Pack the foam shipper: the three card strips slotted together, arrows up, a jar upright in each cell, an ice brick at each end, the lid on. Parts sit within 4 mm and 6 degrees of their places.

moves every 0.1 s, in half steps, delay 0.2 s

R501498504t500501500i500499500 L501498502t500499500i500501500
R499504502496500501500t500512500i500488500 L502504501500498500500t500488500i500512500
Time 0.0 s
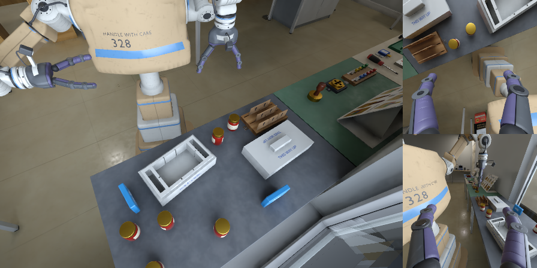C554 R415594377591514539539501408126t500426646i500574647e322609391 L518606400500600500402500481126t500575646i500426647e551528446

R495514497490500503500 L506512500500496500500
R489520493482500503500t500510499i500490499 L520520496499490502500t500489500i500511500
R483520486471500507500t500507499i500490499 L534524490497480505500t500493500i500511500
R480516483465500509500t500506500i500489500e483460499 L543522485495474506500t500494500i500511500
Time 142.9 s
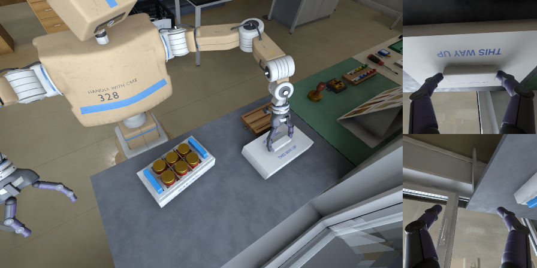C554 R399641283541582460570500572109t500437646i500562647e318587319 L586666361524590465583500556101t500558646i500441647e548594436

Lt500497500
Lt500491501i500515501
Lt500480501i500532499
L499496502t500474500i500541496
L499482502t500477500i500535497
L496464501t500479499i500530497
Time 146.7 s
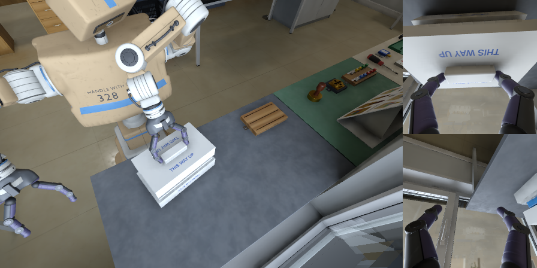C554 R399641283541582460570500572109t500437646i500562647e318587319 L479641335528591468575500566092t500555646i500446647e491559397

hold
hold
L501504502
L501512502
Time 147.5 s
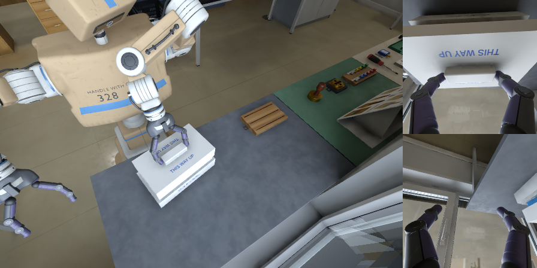C554 R399641283541582460570500572109t500437646i500562647e318587319 L479646334528591469575500566092t500555646i500446647e492561395

L501516504
L502514501
L501510502
L499510504
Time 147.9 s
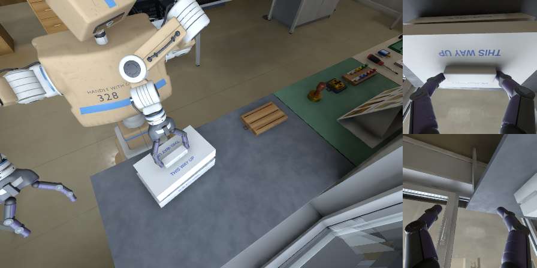C554 R399641283541582460570500572109t500437646i500562647e318587319 L479650334528591468575500566094t500556646i500445646e492563393

L499510504
L501512504
L502512501
L501510504
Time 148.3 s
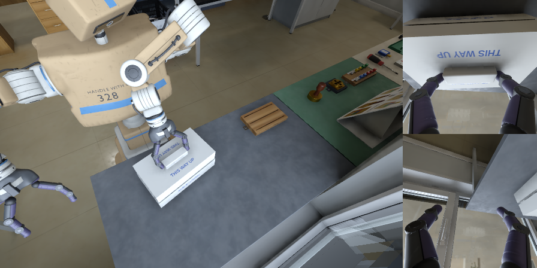C554 R399641283541582460570500572109t500437646i500562647e318587319 L479652334528591468575500566095t500556646i500444646e492564392

L501506504
hold
hold
hold
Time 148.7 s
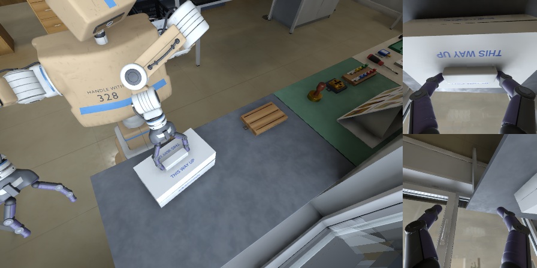C554 R399641283541582460570500572109t500437646i500562647e318586319 L479654335529591469575499566096t500557645i500444646e492565391

Lt500498500i500503500
L499496502t500499500i500501500
Lt500501500i500499500
L501494502t500503500i500496500
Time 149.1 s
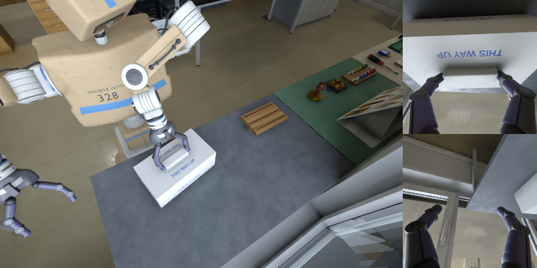C554 R399641283541582460570500572109t500437646i500562647e318587319 L479654335528591468575500566097t500558645i500445646e492565391

L501482502t500505500i500494500
L501462504t500506500i500494500
L501432510t500503500e494464529
L500408521e494450544
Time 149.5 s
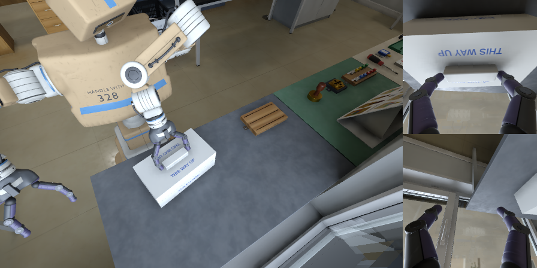C554 R399641283541582460570500572109t500437646i500562647e318587319 L479648335528591468575500566109t500564645i500439646e492563393

L499408544t500499501e504450553
L500418563t500499501e511454557
L502438556e508466548
L503458537e498474534
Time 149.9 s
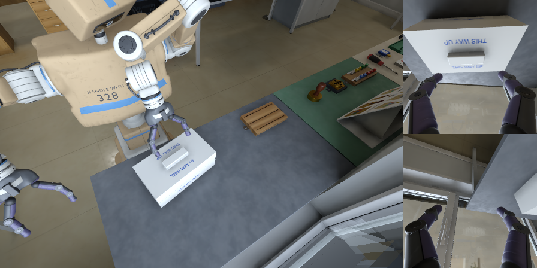C554 R399641283541582460570500572109t500437646i500562647e318586319 L479630344528590468575501566109t500563646i500438646e493552404

L501480516e493486517
hold
R501498502 L501498504
hold
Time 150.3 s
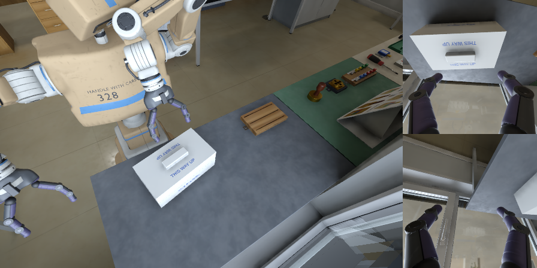C554 R398641283541582460570500572109t500437646i500562647e318586319 L479626347528591468575500566109t500563646i500438646e493549410

hold
hold
L501498504
L504500505
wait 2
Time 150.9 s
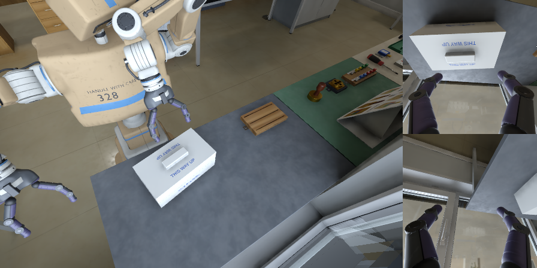C554 R399641283541582460570500572109t500437646i500562647e318586319 L479626347528591468575500566109t500563646i500438646e493549410

hold
hold
hold
hold
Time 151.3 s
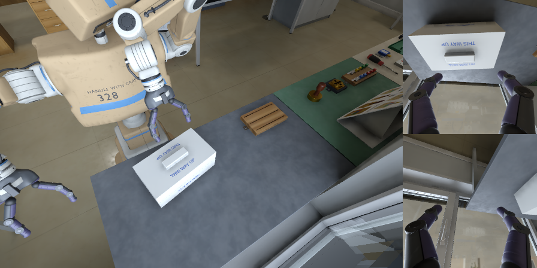C554 R399641283541582460570500572109t500437646i500562647e318586319 L479626347528591468575500566109t500563646i500438646e494549410

hold
hold
hold
hold
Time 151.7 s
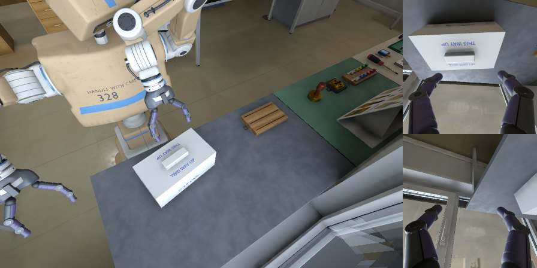C554 R399641283541582460570500572109t500437646i500562647e318586319 L479626347528591468575500566109t500563646i500438646e494549410

done
